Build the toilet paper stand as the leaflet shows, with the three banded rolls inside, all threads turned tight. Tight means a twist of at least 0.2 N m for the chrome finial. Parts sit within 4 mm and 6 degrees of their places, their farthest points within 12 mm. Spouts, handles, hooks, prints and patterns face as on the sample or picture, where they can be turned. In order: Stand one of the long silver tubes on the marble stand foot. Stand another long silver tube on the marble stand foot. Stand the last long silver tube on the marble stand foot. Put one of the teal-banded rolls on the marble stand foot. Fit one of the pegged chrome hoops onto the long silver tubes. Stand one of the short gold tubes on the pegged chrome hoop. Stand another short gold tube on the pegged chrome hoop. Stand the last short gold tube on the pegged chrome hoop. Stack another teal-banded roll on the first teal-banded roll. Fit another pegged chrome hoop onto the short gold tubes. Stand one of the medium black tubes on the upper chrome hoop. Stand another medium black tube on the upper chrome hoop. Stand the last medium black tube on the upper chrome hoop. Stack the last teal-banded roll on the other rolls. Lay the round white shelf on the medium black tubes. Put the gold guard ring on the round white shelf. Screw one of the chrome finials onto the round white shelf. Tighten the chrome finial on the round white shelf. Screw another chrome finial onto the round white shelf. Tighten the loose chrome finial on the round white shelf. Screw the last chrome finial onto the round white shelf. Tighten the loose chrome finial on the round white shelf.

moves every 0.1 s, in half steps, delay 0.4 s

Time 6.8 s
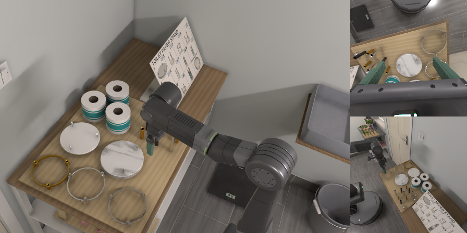C550 R516751434500600500445500416110e581676370

hold
R500496498
R500486498e500488500
R502474500e500474500
R502464500e500462500
R502454499e500458500
R500448498e502458499
R500452498e500460500
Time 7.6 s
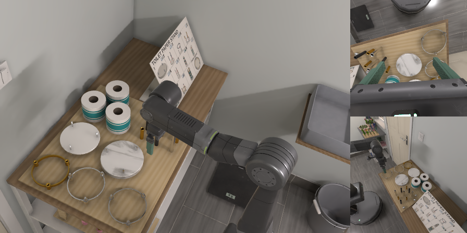C550 R516749434500600500445500416110e581675370

R500460498e500460500
R502460499e500460500
R502458500e500460500
R502458500e500460500
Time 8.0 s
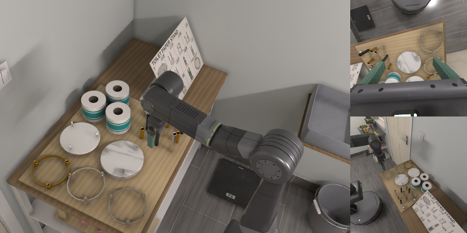C550 R516738434500600500445500416110e581667370

R500460498e500460500
R500460498e500460500
R500460498e500460500
R502462499e500460500
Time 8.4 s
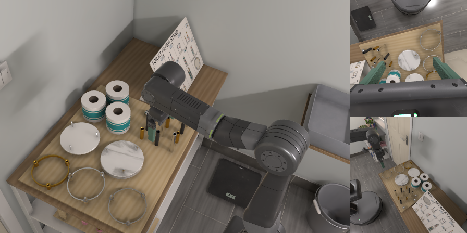C550 R516729434500600500445500416110e581658370

R502462499e500460500
R502460499e500460500
R500458500e500460500
R500462500e500460500
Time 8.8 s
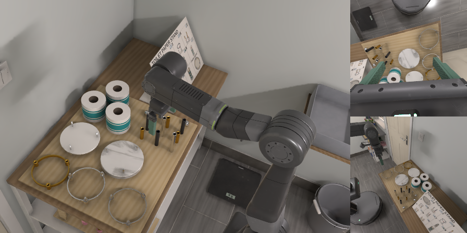C550 R516722434500600500445500416110e581649370

R502474499e498462501
R502486499e500476500
hold
hold
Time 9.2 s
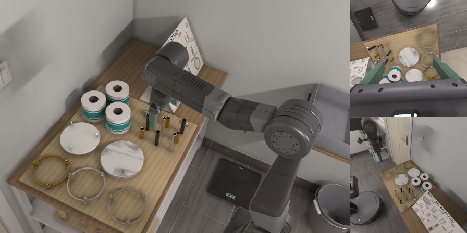C550 R516712434500600500445500416110e581640370

hold
hold
hold
B503497500
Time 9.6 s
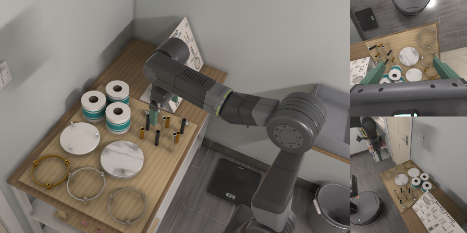C550 R516710434500600500445500416110e581635370

B510489500
B520478500
B530468500
B536461500
B539458500
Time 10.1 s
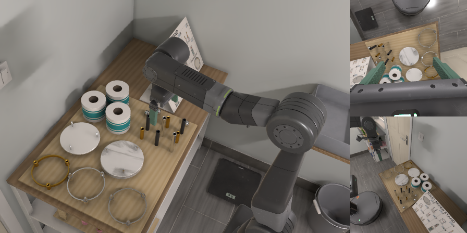C550 R516709435500600500445500416110e581635371

R500500500 B540458501
B538461501
B532466500
B524473500
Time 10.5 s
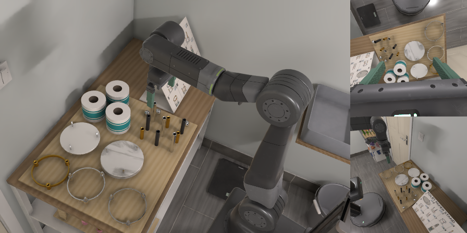C550 R512709455500600500445500416110e578635388

B515483500
hold
hold
hold
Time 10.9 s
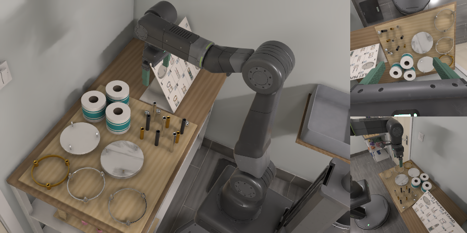C550 R508710478500600499445500416110e573635411

hold
hold
hold
hold
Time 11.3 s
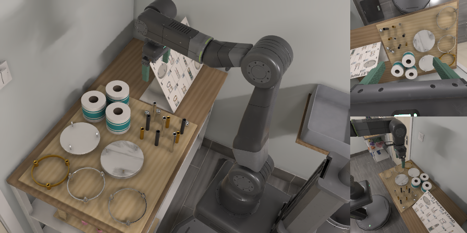C550 R508709480500600500445500416110e573635417

R502498499500500500482
R505494497
R509496498500500500473
R515520497
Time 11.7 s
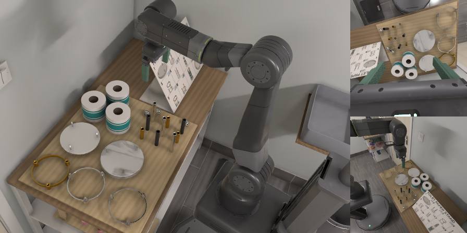C550 R508710481500600500445500416110e572635417

R521550497500500500476
R528578494
R532594493500500500493
R534602494
R536604496502500500493
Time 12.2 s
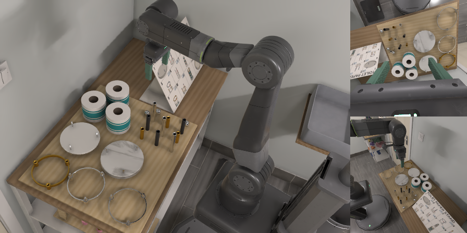C550 R509710481500600500445500416089e573635416

R534604496
R534604494500500500493
R534604494
R534602494500500502494
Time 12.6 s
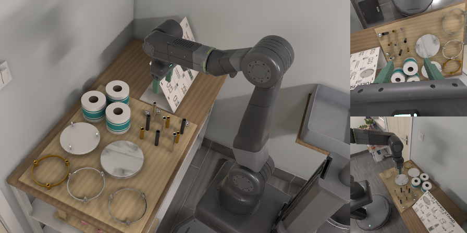C550 R516731480501600499445500416069e573635418

R534602494
R534602496502500500493
R532600495
R530590495
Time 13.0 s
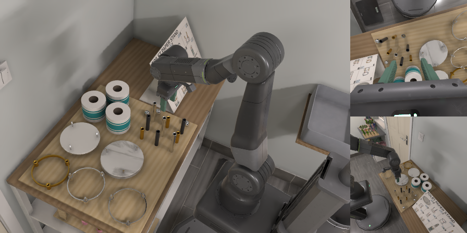C550 R523754479501600500445500416055e568637423

R524568495
R515544497
R509520498
R502504499500500500497
